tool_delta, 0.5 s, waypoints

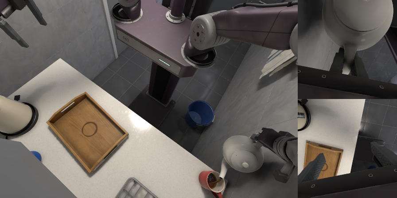R -407 398 444, 0 100 0, 24 0 97, 110. L 457 535 84, 26 92 30, -75 0 66, 17. Camera 1659, 6 91 42, 100 -6 0

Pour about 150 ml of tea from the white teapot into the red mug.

R501500500500500500500 L500501495500500500483
